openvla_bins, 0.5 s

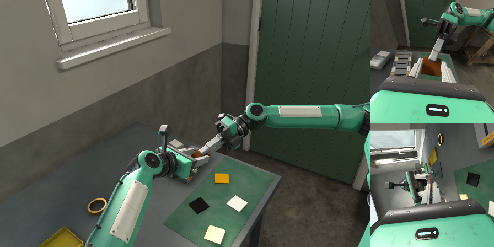R 58 89 820, -81 54 -23, 26 69 68, 4. L 37 97 801, 66 -7 75, 72 33 -61, 49. Camera 685, -5 -85 -52

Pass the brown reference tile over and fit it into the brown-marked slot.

128 128 128 128 128 128 0 128 129 128 129 128 128 167
